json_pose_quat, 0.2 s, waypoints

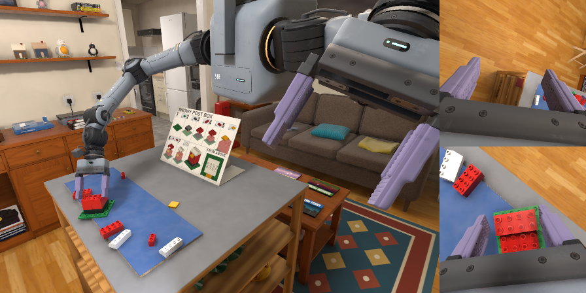R 533 -196 86, 25 53 -81, 90 -43 0, 76. L 325 532 452, 59 -3 -80, 38 -87 32, 94. Base. Camera 508 658 551, -46 -80 -38, -86 51 -2
{"right": {"position": [0.533, -0.196, 0.086], "rotation": [0.166, -0.805, -0.507, -0.260], "gripper": 0.076}, "left": {"position": [0.325, 0.532, 0.452], "rotation": [0.095, 0.919, 0.240, 0.299], "gripper": 0.094}, "base": [0.000, 0.000, 0.000]}

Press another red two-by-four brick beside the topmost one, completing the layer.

{"right": {"position": [0.536, -0.209, 0.116]}, "left": {"position": [0.325, 0.531, 0.452]}}
